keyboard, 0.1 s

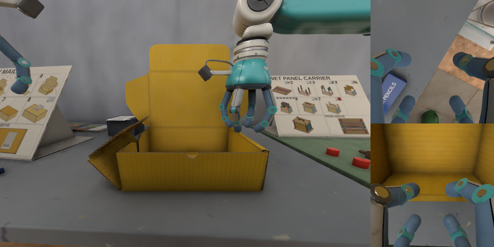R 127 58 266, 0 100 0, 70 0 72, 42, tips 0 -27 123, 28 0 123, 0 28 123, -28 0 123. L -289 -15 174, 11 99 2, 94 -9 -32, 64, tips 0 38 123, 39 0 123, 0 -39 123, -39 0 123. Base. Head 0 12. Camera 162, 0 21 98, 100 0 0

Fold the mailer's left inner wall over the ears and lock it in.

R> a12 r2 i1 q5 x9 thumb 0 1 0 L> d13 f7 w9 i1 e5 l5
